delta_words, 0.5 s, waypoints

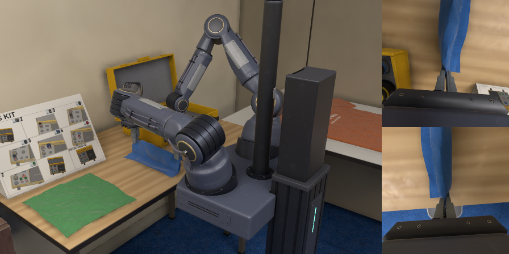R -49 707 1408, 0 100 0, 63 0 78, 4. L -236 707 1560, 0 100 -1, -63 -1 -78, 4. Base. Camera 778, 0 38 92, 100 0 0

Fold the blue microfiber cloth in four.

R right 29 down 44 away 35 tipaway 0 open 2 L right 28 down 44 away 35 tipaway 0 close 4 B500500500
